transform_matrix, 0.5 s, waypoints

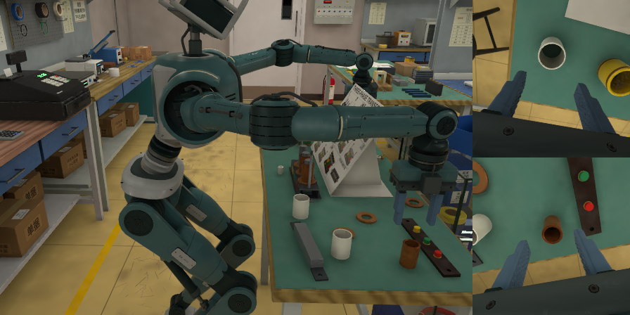R 518 -445 106, 0 0 -100, 100 -2 0, 57. L 606 317 103, 0 0 -100, -100 1 0, 62. Base. Camera 158 -1161 525, -1 93 -37, 100 1 0
right matrix: 0.018 1.000 -0.002 0.518 1.000 -0.018 0.002 -0.445 0.002 -0.002 -1.000 0.106; gripper: 0.057
left matrix: -0.011 -1.000 -0.001 0.606 -1.000 0.011 0.001 0.317 -0.001 0.001 -1.000 0.103; gripper: 0.062
base: 0.000 0.000 0.000

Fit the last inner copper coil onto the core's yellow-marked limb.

right matrix: 0.010 1.000 -0.001 0.517 1.000 -0.010 0.000 -0.456 0.000 -0.001 -1.000 0.050
